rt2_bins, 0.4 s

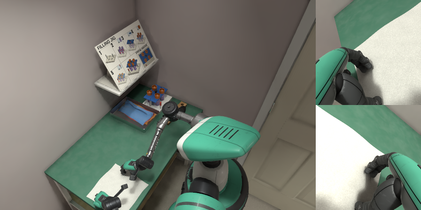R 461 -29 16, 2 8 -100, 97 -23 1, 58, tips 15 10 125, 24 83 125, 6 83 125, -10 40 66, -21 39 60. L 514 154 17, -2 -10 -99, -95 31 -1, 57, tips 15 -11 124, 24 -83 125, 6 -83 125, -10 -40 66, -21 -39 59. Base. Camera 107 574 1273, 21 -68 -70, -95 -30 1

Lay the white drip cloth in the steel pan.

0 128 128 125 128 128 128 101 128 128 128 128 128 128 128 128 128 128 128 128 128 128 128 128 128 126 128 128 128 102 128 128 128 128 128 128 128 128 128 128 128 128 128 128 128 128 128 128
